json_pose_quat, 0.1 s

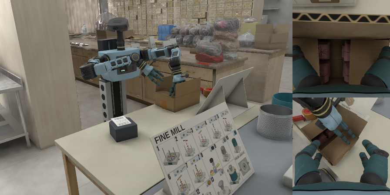R 511 -30 1002, 57 51 -64, 67 -74 0, 100, tips 19 -58 131, 19 58 131, -19 58 131, -19 -60 130. L 607 82 898, 32 -3 -95, -3 -100 2, 112, tips 18 94 113, 19 -94 113, -19 -94 113, -19 94 113. Base. Camera 1567 -1100 1396, -71 63 -33, 67 74 -3
{"right": {"position": [0.511, -0.030, 1.002], "rotation": [0.153, -0.847, -0.324, -0.393], "gripper": 0.100, "thumb": [0.019, -0.058, 0.131], "index": [0.019, 0.058, 0.131], "middle": [-0.019, 0.058, 0.131], "ring": [-0.019, -0.060, 0.130]}, "left": {"position": [0.607, 0.082, 0.898], "rotation": [0.010, 0.986, -0.014, 0.165], "gripper": 0.112, "thumb": [0.018, 0.094, 0.113], "index": [0.019, -0.094, 0.113], "middle": [-0.019, -0.094, 0.113], "ring": [-0.019, 0.094, 0.113]}, "base": [0.000, 0.000, 0.000]}

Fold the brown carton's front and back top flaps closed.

{"right": {"position": [0.538, -0.031, 0.989], "rotation": [0.152, -0.847, -0.324, -0.394], "index": [0.019, 0.059, 0.131], "ring": [-0.019, -0.057, 0.131]}, "left": {"position": [0.606, 0.084, 0.893], "rotation": [0.003, 0.986, -0.020, 0.165], "middle": [-0.019, -0.092, 0.115], "ring": [-0.019, 0.093, 0.113]}}
